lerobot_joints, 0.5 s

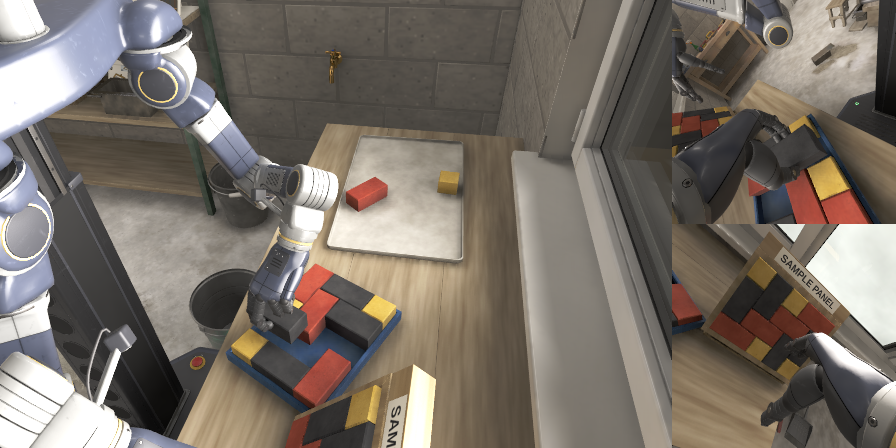R joints 91 18 -47 129 38 -105 -19, 340 -357 175, 0 0 -100, 100 0 0, 96, tips 15 -12 123, 21 106 124, 4 106 125, -13 107 122, -28 104 102. L joints 17 29 -54 101 59 -99 -57, 323 -24 104, 0 1 -100, 39 92 1, 43, tips 16 -17 124, 24 -74 125, 7 -74 125, -10 -43 56, -22 -42 51. Torso joints 562. Base. Camera 572 -522 775, -19 73 -66, 98 21 -4
{"right_j1.pos": 90.9, "right_j2.pos": 18.1, "right_j3.pos": -47.3, "right_j4.pos": 128.9, "right_j5.pos": 38.3, "right_j6.pos": -105.5, "right_j7.pos": -19.1, "right_grip.pos": 100, "right_thumb_x.pos": 14.9, "right_thumb_y.pos": -12.0, "right_thumb_z.pos": 123.1, "right_index_x.pos": 21.1, "right_index_y.pos": 105.6, "right_index_z.pos": 124.2, "right_middle_x.pos": 3.9, "right_middle_y.pos": 106.3, "right_middle_z.pos": 125.3, "right_ring_x.pos": -12.6, "right_ring_y.pos": 106.7, "right_ring_z.pos": 121.6, "right_little_x.pos": -28.2, "right_little_y.pos": 104.3, "right_little_z.pos": 102.2, "left_j1.pos": 17.1, "left_j2.pos": 28.5, "left_j3.pos": -54.1, "left_j4.pos": 101.1, "left_j5.pos": 59.3, "left_j6.pos": -99.1, "left_j7.pos": -57.2, "left_grip.pos": 44, "left_thumb_x.pos": 16.2, "left_thumb_y.pos": -16.6, "left_thumb_z.pos": 124.4, "left_index_x.pos": 24.3, "left_index_y.pos": -74.4, "left_index_z.pos": 125.2, "left_middle_x.pos": 6.9, "left_middle_y.pos": -74.3, "left_middle_z.pos": 125.2, "left_ring_x.pos": -10.3, "left_ring_y.pos": -42.9, "left_ring_z.pos": 56.1, "left_little_x.pos": -22.1, "left_little_y.pos": -41.7, "left_little_z.pos": 50.7, "t1.pos": 562.1, "forward.pos": 0.0, "left.pos": 0.0, "turn_left.pos": 0.0}

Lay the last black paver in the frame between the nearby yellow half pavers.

{"right_j1.pos": 91.0, "right_j2.pos": 18.0, "right_j3.pos": -47.3, "right_j4.pos": 128.9, "right_j5.pos": 38.3, "right_j6.pos": -105.5, "right_j7.pos": -19.1, "right_grip.pos": 100, "right_thumb_x.pos": 14.9, "right_thumb_y.pos": -12.0, "right_thumb_z.pos": 123.1, "right_index_x.pos": 21.1, "right_index_y.pos": 105.6, "right_index_z.pos": 124.3, "right_middle_x.pos": 3.9, "right_middle_y.pos": 106.3, "right_middle_z.pos": 125.3, "right_ring_x.pos": -12.6, "right_ring_y.pos": 106.7, "right_ring_z.pos": 121.6, "right_little_x.pos": -28.2, "right_little_y.pos": 104.3, "right_little_z.pos": 102.2, "left_j1.pos": 16.9, "left_j2.pos": 28.3, "left_j3.pos": -54.3, "left_j4.pos": 100.2, "left_j5.pos": 59.8, "left_j6.pos": -98.7, "left_j7.pos": -58.8, "left_grip.pos": 29, "left_thumb_x.pos": 20.8, "left_thumb_y.pos": -60.6, "left_thumb_z.pos": 108.3, "left_index_x.pos": 21.7, "left_index_y.pos": -52.0, "left_index_z.pos": 119.1, "left_middle_x.pos": 5.2, "left_middle_y.pos": -53.2, "left_middle_z.pos": 117.8, "left_ring_x.pos": -10.7, "left_ring_y.pos": -42.4, "left_ring_z.pos": 55.9, "left_little_x.pos": -21.8, "left_little_y.pos": -41.7, "left_little_z.pos": 50.6, "t1.pos": 562.3, "forward.pos": 0.2, "left.pos": 0.1, "turn_left.pos": 0.0}
